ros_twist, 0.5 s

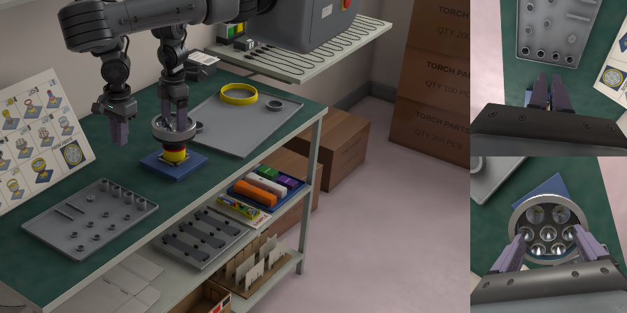R 335 100 157, -1 0 -100, -93 37 1, 82. L 328 335 198, 1 0 -100, 100 -1 1, 12. Base. Camera -791 1467 1125, 47 -71 -53, -82 -57 4

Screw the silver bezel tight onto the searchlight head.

right_twist: {linear: {x: -0.001, y: 0.001, z: 0.001}, angular: {x: 0.02, y: -0.01, z: 2.01}}
right_gripper: {position: 0.082}
left_twist: {linear: {x: 0.000, y: 0.000, z: 0.000}, angular: {x: 0.00, y: 0.00, z: 0.00}}
left_gripper: {position: 0.012}
cmd_vel: {linear: {x: 0.000, y: 0.000}, angular: {z: 0.000}}
